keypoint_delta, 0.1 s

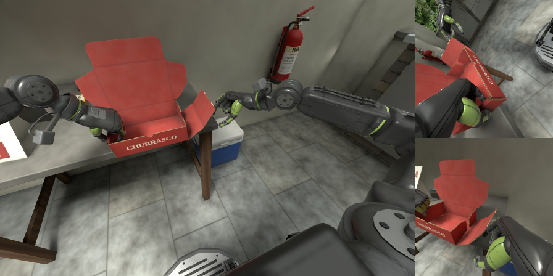R 37 341 430, -61 78 -14, -43 -18 88, 27, tips 15 17 124, 15 77 125, 6 43 72, -10 40 65, -21 39 58. L -308 373 356, -25 95 19, -93 -17 -34, 5, tips 16 -34 124, 15 -63 125, 7 -45 63, -10 -43 56, -22 -42 50. Base. Camera 425, 0 72 70, 100 0 0

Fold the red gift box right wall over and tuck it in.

R474477498527517503503503499t500496500i500504500m499500502r500500502l500500502 L500500500505501502496500499t501484495i502515495m500500500r500500500l500500500 B500500500
